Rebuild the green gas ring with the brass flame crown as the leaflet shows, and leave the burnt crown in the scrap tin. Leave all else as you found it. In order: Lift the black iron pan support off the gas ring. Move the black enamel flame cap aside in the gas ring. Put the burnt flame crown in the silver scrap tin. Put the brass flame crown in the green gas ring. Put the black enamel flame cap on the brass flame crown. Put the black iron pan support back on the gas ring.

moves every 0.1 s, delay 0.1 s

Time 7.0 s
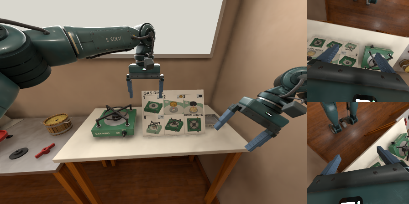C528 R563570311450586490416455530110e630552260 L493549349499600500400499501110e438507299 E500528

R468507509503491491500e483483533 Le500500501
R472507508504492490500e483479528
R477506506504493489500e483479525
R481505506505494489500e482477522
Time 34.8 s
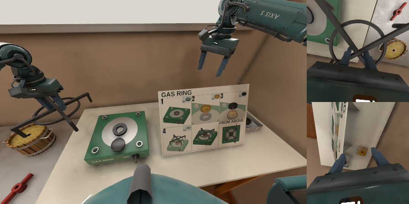C540 R562552358501600500443500582078e601514296 L400580329500600500401500486036e374523258 E495540

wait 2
B499498501
R500500500 B498495504
B498491507
B497488510
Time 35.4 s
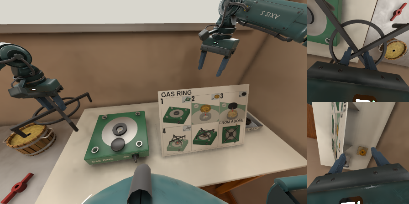C540 R562552359501600500443500582078e601515296 L400580329500600500401500486036e374523258 E495540

B496484512
B495481515
L501496499 B495478517
B494475520
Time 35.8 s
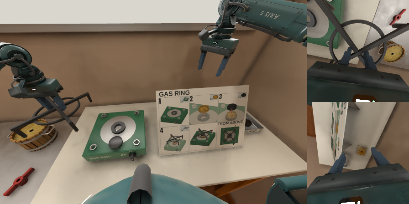C540 R562552359501600500443500582078e601514296 L400580329500600500401500486036e374523258 E495540

B494473522
B493470524
B492467526
B492465528
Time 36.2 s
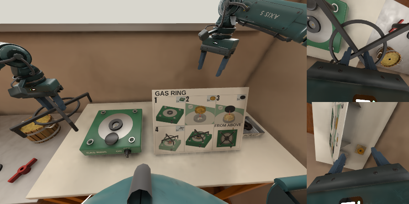C540 R562552359501600500443500582078e601515296 L400580329500600500401500486036e374523258 E495540

B492464529
B492463530
B491461531
B491460531
